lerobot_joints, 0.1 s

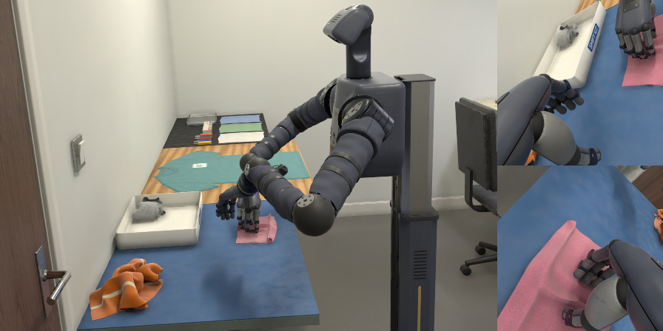R joints 40 63 -73 114 87 -44 -49, 370 -181 16, 1 1 -100, 7 100 1, 41, tips 15 15 124, 21 71 125, 4 72 125, -13 71 122, -28 72 109. L joints 47 50 -67 129 47 -54 22, 418 65 134, 8 -12 -99, -58 80 -14, 64, tips 15 -7 125, 21 -86 125, 4 -86 125, -12 -87 122, -28 -89 109. Torso joints 732. Base. Camera 372 1731 748, 0 -97 -26, -100 1 -6
{"right_j1.pos": 40.4, "right_j2.pos": 63.0, "right_j3.pos": -73.4, "right_j4.pos": 113.8, "right_j5.pos": 86.7, "right_j6.pos": -44.2, "right_j7.pos": -49.1, "right_grip.pos": 43, "right_thumb_x.pos": 14.5, "right_thumb_y.pos": 14.9, "right_thumb_z.pos": 124.3, "right_index_x.pos": 20.7, "right_index_y.pos": 70.8, "right_index_z.pos": 125.3, "right_middle_x.pos": 4.0, "right_middle_y.pos": 71.7, "right_middle_z.pos": 125.4, "right_ring_x.pos": -12.7, "right_ring_y.pos": 71.5, "right_ring_z.pos": 121.5, "right_little_x.pos": -27.6, "right_little_y.pos": 72.1, "right_little_z.pos": 109.2, "left_j1.pos": 46.9, "left_j2.pos": 50.3, "left_j3.pos": -67.1, "left_j4.pos": 129.2, "left_j5.pos": 46.8, "left_j6.pos": -54.2, "left_j7.pos": 21.8, "left_grip.pos": 66, "left_thumb_x.pos": 15.3, "left_thumb_y.pos": -7.3, "left_thumb_z.pos": 124.5, "left_index_x.pos": 20.5, "left_index_y.pos": -85.6, "left_index_z.pos": 125.4, "left_middle_x.pos": 4.0, "left_middle_y.pos": -86.3, "left_middle_z.pos": 125.3, "left_ring_x.pos": -12.4, "left_ring_y.pos": -86.8, "left_ring_z.pos": 121.6, "left_little_x.pos": -27.9, "left_little_y.pos": -88.6, "left_little_z.pos": 109.0, "t1.pos": 731.6, "forward.pos": 0.0, "left.pos": 0.0, "turn_left.pos": 0.0}

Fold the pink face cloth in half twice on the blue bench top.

{"right_j1.pos": 40.2, "right_j2.pos": 62.8, "right_j3.pos": -73.4, "right_j4.pos": 113.3, "right_j5.pos": 87.2, "right_j6.pos": -44.0, "right_j7.pos": -49.7, "right_grip.pos": 29, "right_thumb_x.pos": 15.0, "right_thumb_y.pos": 26.1, "right_thumb_z.pos": 124.3, "right_index_x.pos": 20.7, "right_index_y.pos": 67.1, "right_index_z.pos": 125.3, "right_middle_x.pos": 3.9, "right_middle_y.pos": 67.5, "right_middle_z.pos": 125.4, "right_ring_x.pos": -12.6, "right_ring_y.pos": 67.4, "right_ring_z.pos": 121.5, "right_little_x.pos": -27.5, "right_little_y.pos": 69.7, "right_little_z.pos": 109.1, "left_j1.pos": 47.0, "left_j2.pos": 50.2, "left_j3.pos": -67.1, "left_j4.pos": 129.1, "left_j5.pos": 46.9, "left_j6.pos": -54.2, "left_j7.pos": 21.7, "left_grip.pos": 67, "left_thumb_x.pos": 15.4, "left_thumb_y.pos": -7.0, "left_thumb_z.pos": 124.5, "left_index_x.pos": 20.5, "left_index_y.pos": -85.8, "left_index_z.pos": 125.4, "left_middle_x.pos": 4.0, "left_middle_y.pos": -86.4, "left_middle_z.pos": 125.2, "left_ring_x.pos": -12.4, "left_ring_y.pos": -86.6, "left_ring_z.pos": 121.6, "left_little_x.pos": -27.9, "left_little_y.pos": -88.7, "left_little_z.pos": 109.0, "t1.pos": 731.4, "forward.pos": 0.0, "left.pos": 0.0, "turn_left.pos": 0.0}
